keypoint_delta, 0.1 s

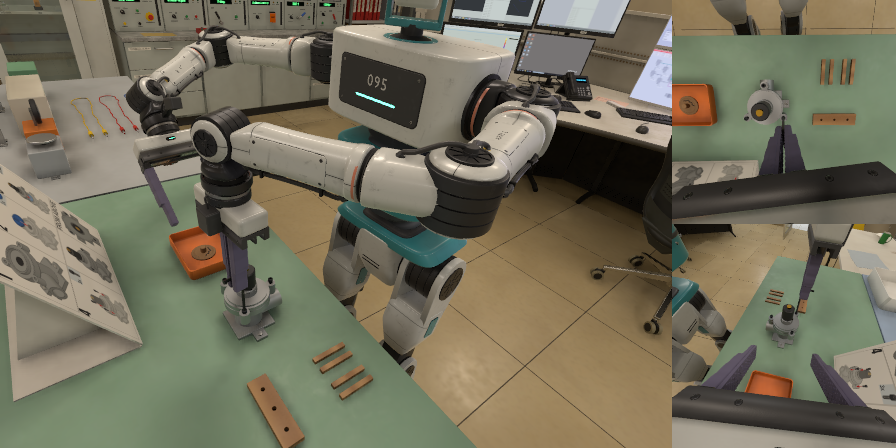R -244 436 646, 48 70 -52, -74 0 -68, 100. L -130 451 464, 0 100 1, 70 0 -72, 4. Base. Camera 612, 5 57 82, 100 -8 0

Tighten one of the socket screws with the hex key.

R500500500 L499501503487500499511500503 B500500500
